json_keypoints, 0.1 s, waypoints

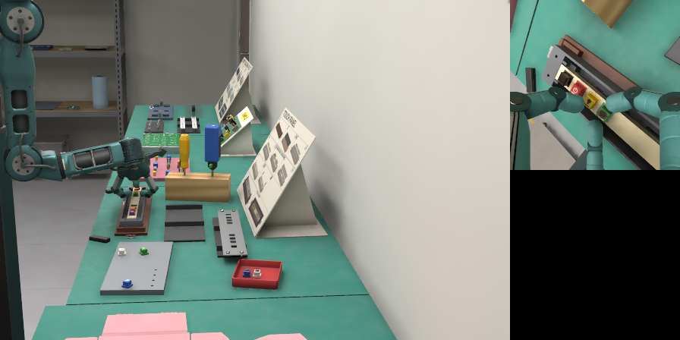R 206 309 42, -21 46 -86, 35 -79 -50, 28, tips 0 -22 136, 20 11 137, -19 11 136. Base. Camera 1130 -1434 638, -30 92 -26, 95 31 1
{"arm": {"points": [230.6, 254.1, 145.5, 197.3, 328.2, 54.0, 214.0, 290.4, 29.9], "thumb": [0.0, -22.1, 136.2], "index": [19.5, 11.3, 136.8], "middle": [-19.1, 11.0, 136.2]}, "base": [0.0, 0.0, 0.000]}

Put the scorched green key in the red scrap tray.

{"arm": {"points": [229.6, 254.5, 145.9, 199.3, 323.2, 50.6, 211.7, 295.3, 33.1], "thumb": [0.0, -16.9, 136.2], "index": [14.4, 8.2, 136.3], "middle": [-12.5, 7.5, 136.2]}, "base": [0.9, 0.0, 0.000]}
